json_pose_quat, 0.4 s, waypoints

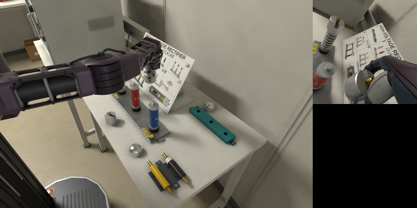R 584 136 221, 0 0 -100, 38 93 0, 48, tips 13 9 104, 20 69 105, 5 69 105, -9 35 47, -18 35 43. Base. Camera 364 -581 701, 25 71 -66, 94 -33 -1
{"arm": {"position": [0.584, 0.136, 0.221], "rotation": [0.000, -0.192, -0.981, 0.000], "gripper": 0.048, "thumb": [0.013, 0.009, 0.104], "index": [0.020, 0.069, 0.105], "middle": [0.005, 0.069, 0.105], "ring": [-0.009, 0.035, 0.047], "little": [-0.018, 0.035, 0.043]}, "base": [0.000, 0.000, 0.000]}

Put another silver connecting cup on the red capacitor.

{"arm": {"position": [0.526, 0.174, 0.220], "rotation": [0.000, -0.253, -0.968, 0.000], "gripper": 0.033, "thumb": [0.014, 0.025, 0.102], "index": [0.019, 0.062, 0.105], "middle": [0.005, 0.062, 0.104], "ring": [-0.008, 0.035, 0.048]}, "base": [-0.001, -0.001, 0.001]}
